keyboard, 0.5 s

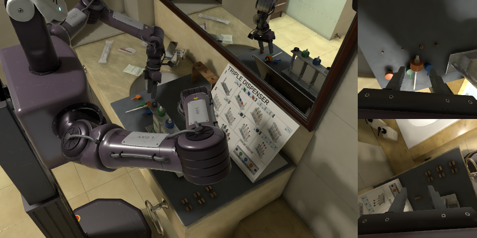R 130 850 588, 30 95 -5, -94 29 -18, 46. L -122 992 1085, -11 94 -34, 37 -28 -89, 54. Base. Camera 1080, 1 73 68, 100 -1 0

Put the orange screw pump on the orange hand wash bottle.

L> a5 f29 s9
